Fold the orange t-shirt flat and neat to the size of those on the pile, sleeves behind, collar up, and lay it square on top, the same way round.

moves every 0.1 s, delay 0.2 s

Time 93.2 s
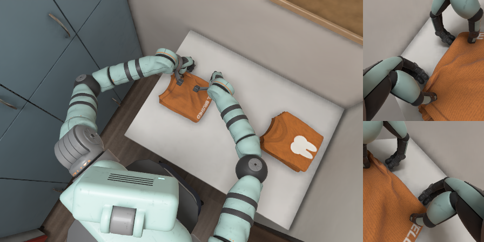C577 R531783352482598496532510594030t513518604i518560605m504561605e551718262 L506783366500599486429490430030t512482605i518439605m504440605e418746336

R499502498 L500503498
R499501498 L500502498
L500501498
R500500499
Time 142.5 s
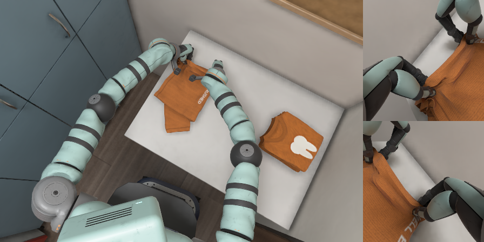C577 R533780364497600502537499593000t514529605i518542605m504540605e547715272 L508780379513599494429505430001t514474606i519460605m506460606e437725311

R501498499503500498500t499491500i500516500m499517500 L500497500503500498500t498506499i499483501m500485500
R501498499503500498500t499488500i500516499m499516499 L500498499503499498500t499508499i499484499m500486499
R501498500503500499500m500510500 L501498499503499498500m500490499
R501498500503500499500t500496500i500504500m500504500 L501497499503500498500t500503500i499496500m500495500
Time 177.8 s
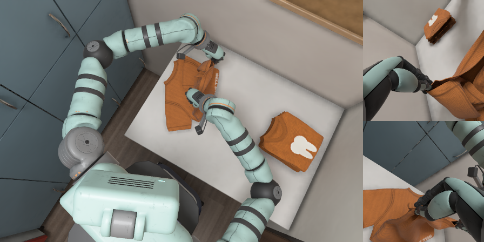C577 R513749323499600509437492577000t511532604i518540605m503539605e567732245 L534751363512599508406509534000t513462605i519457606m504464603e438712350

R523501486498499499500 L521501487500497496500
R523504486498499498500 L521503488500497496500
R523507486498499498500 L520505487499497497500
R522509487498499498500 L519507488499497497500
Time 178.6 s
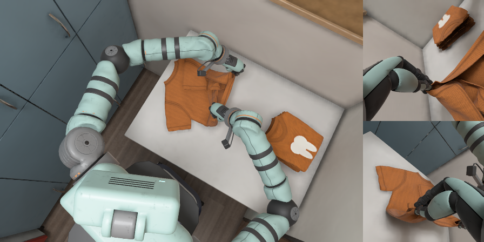C577 R533755312503600504434499575000t511532604i518540605m503539605e577734231 L553756353520598508405518527000t513462605i519457606m504464603e450717347

R514513491 L512510492500498498500
R512512492499499499500 L510510493500498498500
R510509494499499499500 L509508494500499498500
R505505497 L505504497
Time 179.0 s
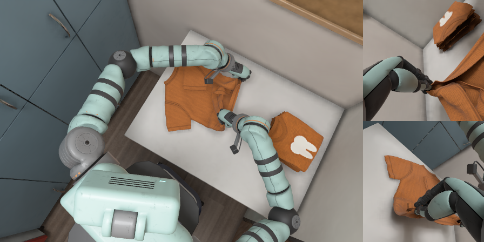C577 R540761308504600502433502574000t511532604i518540605m503539605e578737226 L559762350524597508405521524000t513462605i519457606m504464603e454721345

hold
hold
R499498499
hold
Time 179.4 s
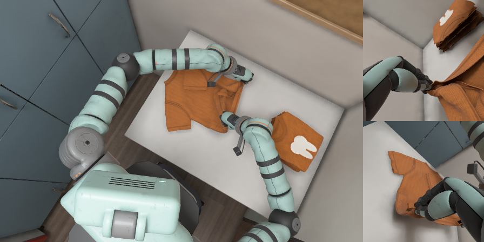C577 R542763308505600501433502574000t511532604i518540605m503539605e578738225 L560763349524597508405522524000t513462605i519457606m504464603e455722344

hold
hold
hold
R499498500
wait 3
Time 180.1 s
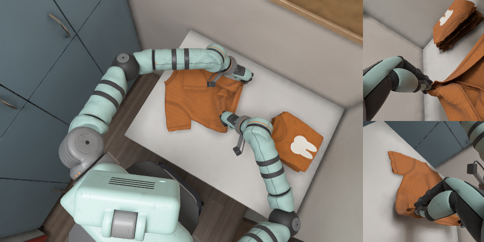C577 R541763308505600501433502574000t511532604i518540605m503539605e578737225 L560763349524597508405522524000t513462605i519457606m504464603e455722344

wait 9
Re491511502
Re479526504
Re470532506
Re465531508
Re462528510
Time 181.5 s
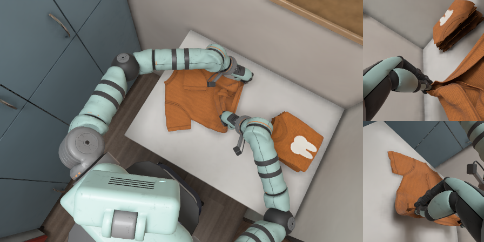C577 R541763308504600501433502574000t511532604i518540605m503539605e571747226 L560763349524597508405522524000t513462605i519457606m504464603e455722344

Re461524511
Re473514508
hold
R500499499
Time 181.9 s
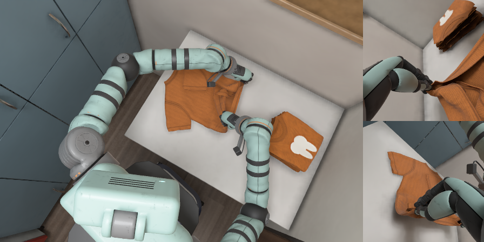C577 R541763308504600501433502574000t511532604i518540605m503539605e556756230 L560763349524597508405522524000t513462605i519457606m504464603e455722344

hold
hold
hold
R502501497500500499500 L502501497500499499500
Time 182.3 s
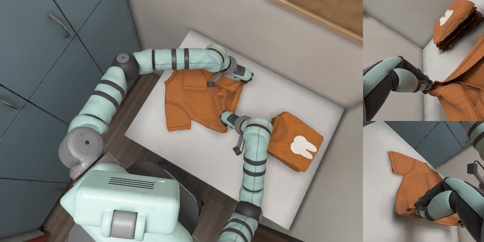C577 R542763308505600501433502574000t511532604i518540605m503539605e556756230 L560763349524597508405522524000t513462605i519457606m504464603e455722344

R504504495499500498500e508498495 L505504495
R506506494499500498500e513496493 L508506493499499498500
R508508493499500497500 L511507492499499497500
R510510493498500497500 L512509492499499497500
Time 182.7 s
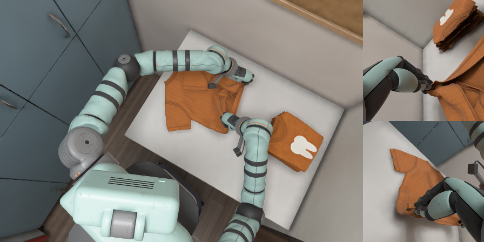C577 R543765306507600500433505574000t511532604i518540605m503539605e559756228 L562765348526596508405524522000t513462605i519457606m504464603e457723343

R510511492498500497500 L513510491499499497500
R510512491498500496500 L514511491499499497500
R511513491497500495500 L514512490498499497500
R512513491497500495500 L514512490498499496500
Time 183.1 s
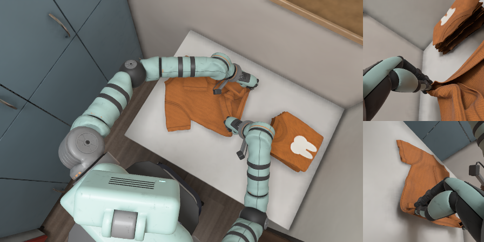C577 R548771303512599497433510574000t511533604i518540605m503539605e560757224 L568771345530595506406528521000t513462605i519457606m504464603e462728340

R511513491498500496500 L514513490499499496500
R510512492498500496500 L514513491499499496500
R510511492497500495500 L512511491499499497500
R509510493497500495500 L510510492499500497500
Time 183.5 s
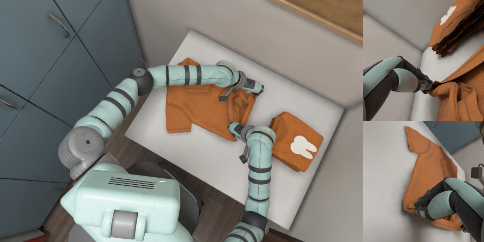C577 R553777300519598493434518573000t511533604i518540605m503539605e561758221 L575777341535594504408534518000t513462605i519457606m504464603e467733334

R508509494498500496500 L509509493499500497500
R506507495499500497500e497503498 L507507494499500498500
R504505496499500498500 L505505495499500498500
R502502497 L502502496
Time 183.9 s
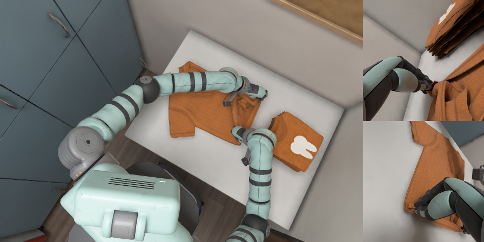C577 R558782297525596490435524573000t511533604i518540605m503539605e561759219 L580782338538592502409537518000t513462605i519457606m504464603e472736329

R500500499500500499500
hold
L499498499
R499498499
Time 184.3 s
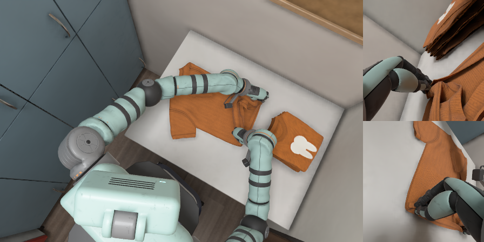C577 R558783296526596490436525572000t511533604i518540605m503539605e560760218 L581783337539592501409538518000t513462605i519457606m504464603e473737328

hold
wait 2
L498497499
hold
hold
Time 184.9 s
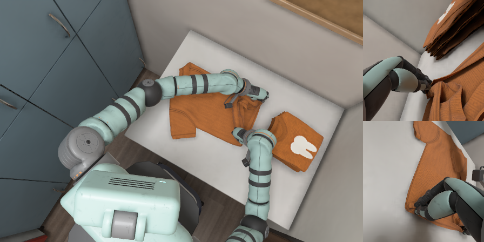C577 R558783296526596490436525572000t511533604i518540605m503539605e560760218 L581783337539592501409538518000t513462605i519457606m504464603e473737328

hold
Lt503470484i496521489m500505497
L500498498t501489494i498507496m499493500
Lt500511500i500490500m499484502
L500498498t499520500i499484499m499479502
L500498498t498524500i499483499m500481502
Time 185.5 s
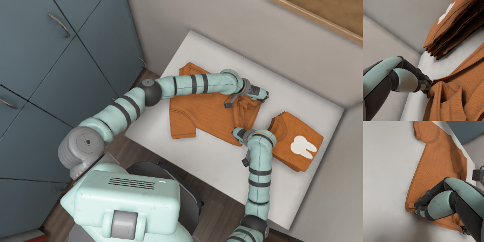C577 R558783296526596490436525572000t511533604i518540605m503539605e560760218 L581783337539592501409538518000t514461604i519455606m504462603e473737328

L500498498t499516499m500486500
L500498498t500506500i500495500m500493501
L501498498i500500501m500497500
L502499497i500501500
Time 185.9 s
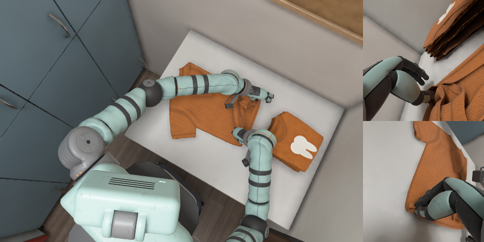C577 R558783296526596490436525572000t511533604i518540605m503539605e560760218 L582783337539592501409538518031t512482604i518438605m503440605e474737327

L503499496m500501500
L505498495
L507498494
L508498494
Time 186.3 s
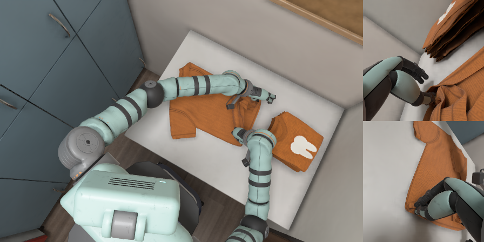C577 R558783296526596490436525572000t511533604i518540605m503539605e560760218 L583783336539592501409538518030t512482605i518439605m503439605e476736326

L509498493
L509497493
L509496493
L505492495500498501500
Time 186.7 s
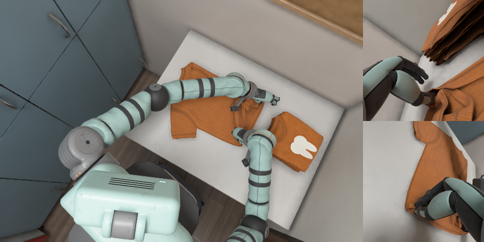C577 R558783296526596490436525572000t511533604i518540605m503539605e560760218 L588783333539592501409538518031t512482605i518439605m503439605e481735322

L499489497500497502500
L496486498501498502500
L495482498501498502500
L494482499500497502500e495487513
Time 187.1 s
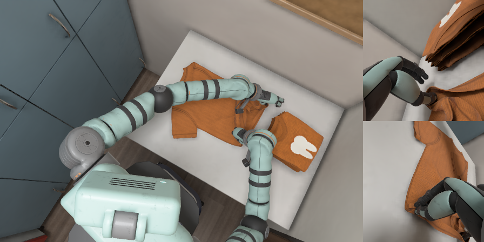C577 R558783296526596490436525572000t511533604i518540605m503539605e560760218 L589780332537593502408536515031t513482605i518439605m503439605e481732324

L494483499500497502500
L494484499500497503500
L493487499500497504500
L492488499500497503500
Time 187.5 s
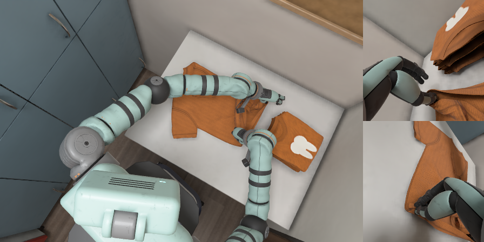C577 R558783296526596490436525572000t511533604i518540605m503539605e560759218 L588773332534594505406533512031t513482605i518439605m503439605e479727329

L491489500499497503500
L491491500499497503500
L491492500500497503500
L491493501500498503500
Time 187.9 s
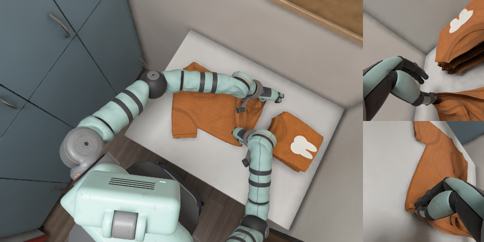C577 R558783296526596490436525572000t511533604i518540605m503539605e560759218 L584769332529596506404528507031t513482605i518439605m503439605e476725332

L492494500500498503500
L493495500500498502500
L494496500500499501500
hold
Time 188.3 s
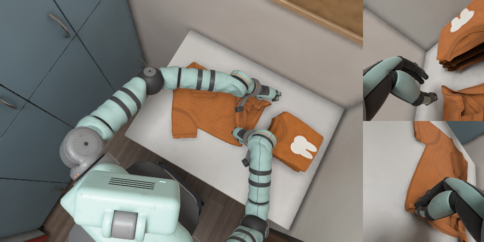C577 R558783296526596490436525572000t511533604i518540605m503539605e560759218 L581767333524597507403524503031t513482605i518439605m503439605e474723334

hold
L499498499
hold
L499498499500500501500t500497500i500502500m500503500
L498499499500501502500t500496499i500501500m500501500
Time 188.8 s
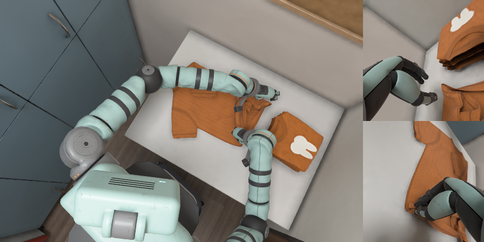C577 R558783296526596490436525572000t511533604i518540605m503539605e560759218 L580766333524597507403524503031t513482605i518439605m503439605e474723335

L498501498500503502500t501486497i500507499m500504499
L497503498501505503500t500499500i500501500m500501500
L497504498501506505500t501492498i500505499m500503499
L498505497501507506500t499505501i500499501m500500501
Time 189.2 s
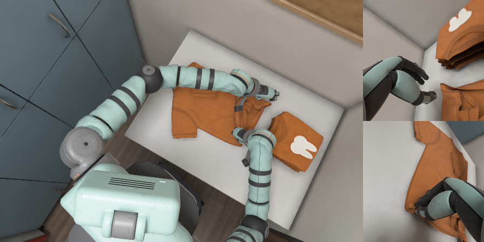C577 R558783296526596490436525572000t511533604i518540605m503539605e560759218 L580767333521598506402521506020t513475603i518443605m503442605e475722334

L498507497501508506500
L497509497501508506500
L497509498501509507500
L498510499501509507500
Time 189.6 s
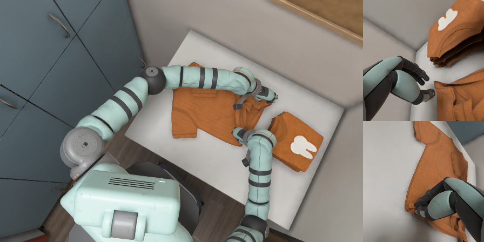C577 R558783296526596490436525572000t511533604i518540605m503539605e560759218 L579771332513599506402512517022t513477604i518443605m503443605e478722332

L499511498501508506500t500501500
L499511498501505504500
L499510499500502502500
L498510499
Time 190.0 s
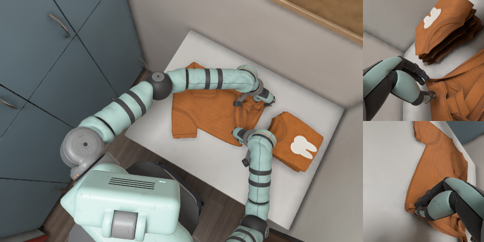C577 R558783296526596490436525572000t511533604i518540605m503539605e560759218 L578776332505600506405503530024t512479604i518442606m503442606e483723327

L498510499
L499508499
L499506500
hold
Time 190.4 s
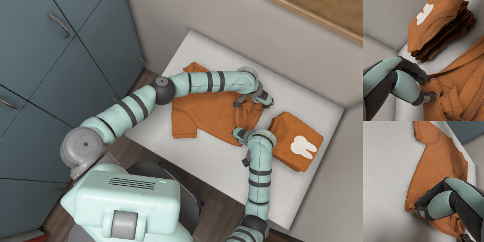C577 R558783296526596490436525572000t511533604i518540605m503539605e560759218 L578782332503600506405502531024t512479604i518442606m503442606e485725325

L498499499
hold
hold
L498499499
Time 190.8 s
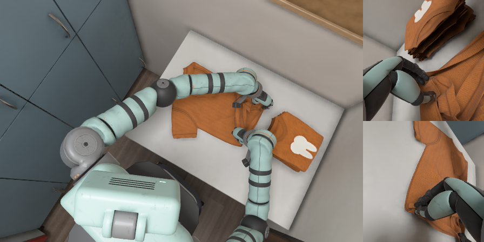C577 R558783296526596490436525572000t511533604i518540605m503539605e560759218 L578783332503600506405501531024t512479604i518442606m503442606e485725324

L499501499
L499501499
hold
L498499499
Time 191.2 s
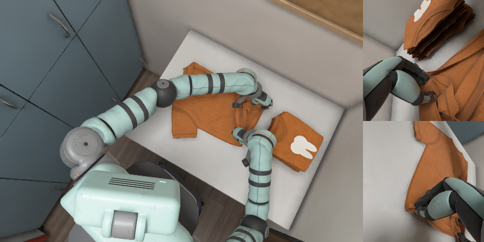C577 R558783296526596490436525572000t511533604i518540605m503539605e560759218 L578784332503600506405501531024t512479604i518442606m503442606e485726324

L498500499
hold
L499499499
L499500499
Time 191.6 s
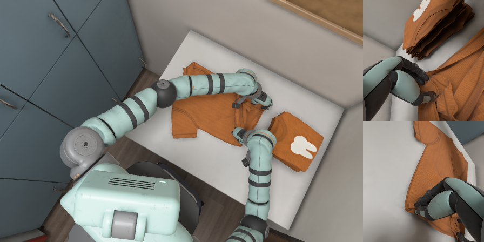C577 R558783296526596490436525572000t511533604i518540605m503539605e560759218 L578784332503600506405502531024t512479604i518443606m503442606e485726323

hold
L498500499
Lt501500501
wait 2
Lt501500500
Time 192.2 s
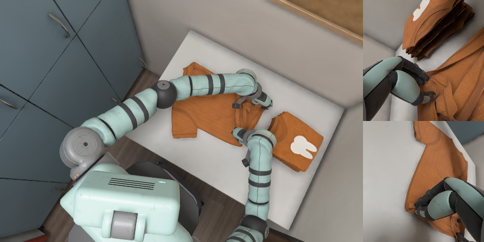C577 R558783296526596490436525572000t511533604i518540605m503539605e560759218 L578785332503600506405501531024t512479605i518443606m503442606e486726323

Lt501496500i500503500m500504500
L497500500t501494500i500506500m500506500
hold
L497501500t500494500i500506500m500506500
L496501500t500494500i500506500m500506500
Lt500494500i500506500m500506500
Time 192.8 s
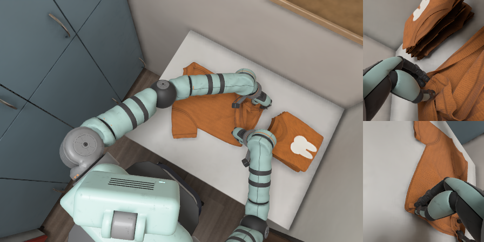C577 R558783296526596490436525572000t511533604i518540605m503539605e560759218 L578785332503600506405501531015t512475605i518448606m503448606e485726324

L497501500t500493499i500507499m500506499
L497501500t501493499i500507499m500506499
L497501500t501493499i500506499m500506499
Lt501498500i500506499m500505500
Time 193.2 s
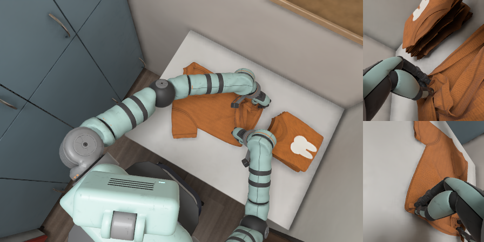C577 R558783296526596490436525572000t511533604i518540605m503539605e560759218 L577785332503600506405501530003t512470605i518454606m503455605e484726325

L498500500i500506498m500506499
Lt501490497i499506498m500503498
L498501500t503477491i498513494m501507496
Lt505466482i497520489m501510493
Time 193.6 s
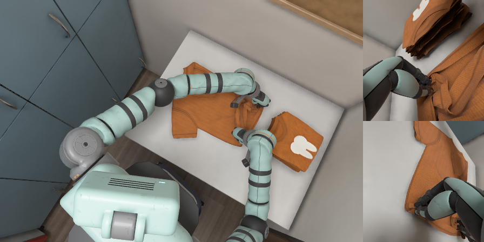C577 R558783296526596490436525572000t511533604i518540605m503539605e560759218 L577784332503600506405501530000t512470605i518458605m503459606e484726325

Lt505464480i497522488m501512493
hold
hold
hold
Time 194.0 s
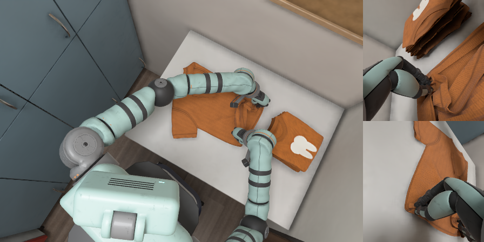C577 R558783296526596490436525572000t511533604i518540605m503539605e560759218 L577785332503600506405501530000t513468605i518458606m505458606e483726325

R499498499 L498497499501499499500
R499498498500500501500 L498494499501499498500
R498497497 L499491500501498497500
R498496497500500501500 L499488500501497497500
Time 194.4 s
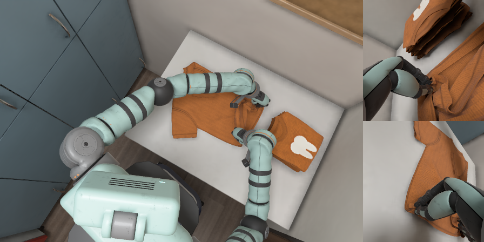C577 R558783296525596490436525572000t511533604i518540605m503539605e561760218 L577784332505600507405502530000t512468605i518458606m505458606e482726326

R497496496 L499486500501497497500
R497497496500501501500 L500486500502497496500
R498497496 L501487501502496495500
R498496496500500501500 L501488502502496495500
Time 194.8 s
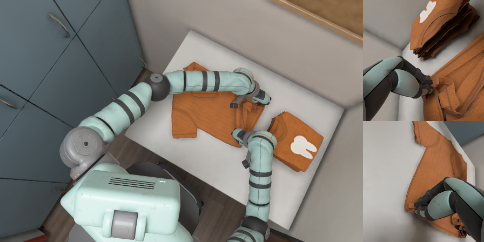C577 R557782295524597489436524573000t511533604i518540605m503539605e561760217 L577779333509599509403507525000t512468605i518458606m505458606e479725330

R497496495500500502500 L502490503502495495500
R497496495500500502500 L502492503502495494500
R498496495 L503493503502494493500
R497496496500500501500 L504494504502494492500
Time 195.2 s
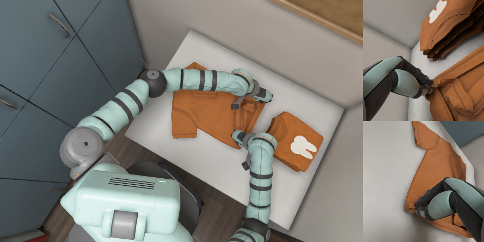C577 R556781293521597490435522573000t511533604i518540605m503539605e562760215 L579775335516598513403514518000t512468605i518458606m505458606e476724332

R497496496500500502500 L505495505502494492500
R498497496 L506496506502494493500
R498497496500500501500 L506497506502495494500
R498497496 L505498505501495495500
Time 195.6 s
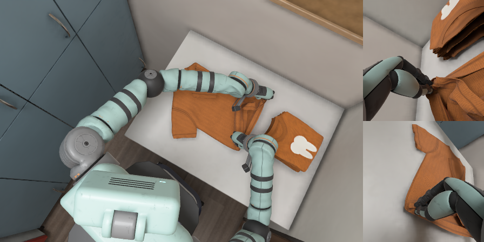C577 R555780291519598490435521573000t511533604i518540605m503539605e562760214 L582773338526595518403524510000t512468605i518458606m505458606e475727332

R498497497500500501500 L504498504501496496500
R498497498 L503498503502497496500
L501498502
R499499499
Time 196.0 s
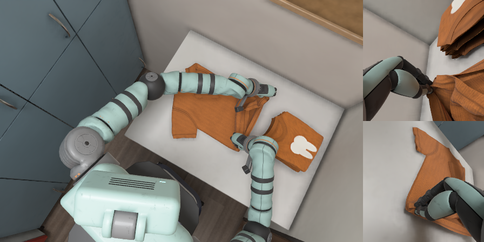C577 R555779290518598490434520573000t511533604i518540605m503539605e563760213 L584773340531593521405530504000t512468605i518458605m505458606e476729330

hold
hold
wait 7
L498499497499501501500
R499500499 L497500495497502503500
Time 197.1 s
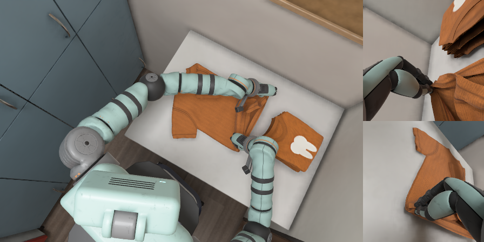C577 R555779290518598490434520573000t511533604i518540605m503539605e562760213 L584773340531593522405531504000t512468605i518458605m505458606e476729330

R499501499 L496500494496504504500e504490503
R500501499 L495501492496505504500e504489503
R500501499 L494502492495506505500e504493500
R499501499 L494503492494507506500
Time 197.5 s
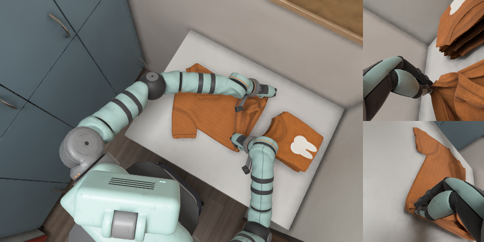C577 R555780290518598490434520573000t511533604i518540605m503539605e562760213 L583774338528595516404527507000t512467605i518458605m505458606e476726332

R499502499 L494504491494507506500
R500502500 L494505491494507505500
R500502500 L495506491495507504500
R500502499 L495507491495507504500
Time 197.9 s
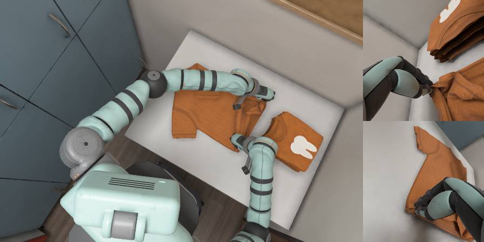C577 R555781290518598490434520573000t511533604i518540605m503539605e561761213 L581776335521598506403520515000t512467605i518458605m505458606e478725331

R499502499 L495507493495506504500
R499501499 L496506494496505504500
R500501499 L496505496497504503500
L497503496498503502500
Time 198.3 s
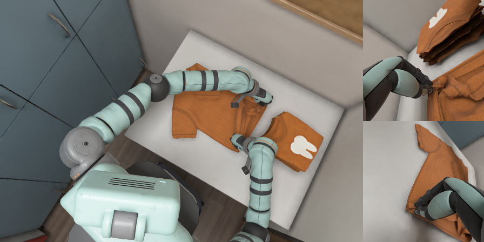C577 R555783290518598490434520573000t511533604i518540605m503539605e561761212 L579780331515599496404515523000t512467605i518458605m505458606e481727327

L498501497
hold
L498498499500500500500
hold
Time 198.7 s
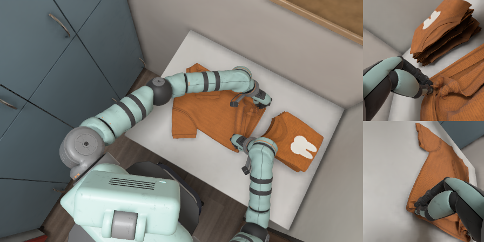C577 R555783290518598490434520573000t511533604i518540605m503539605e561761212 L579782330512599493405513527000t512467605i518458605m505458606e482727326

hold
R499499499t506530484i496480489m502491495 Lt505467482i497520489m499511493
Rt504517492i498492495m501500498 L499498499t503481491i498508495m499502496
Rt502498499i500511501m500514501 Lt501502498i499491499m499488500
Rt502488500i500514500m500516500 Lt500514500i500484500m498483501
Rt503484501i500518500m500514501 Lt501517500i501483500m499485500
Rt501487501i500513500m501510500
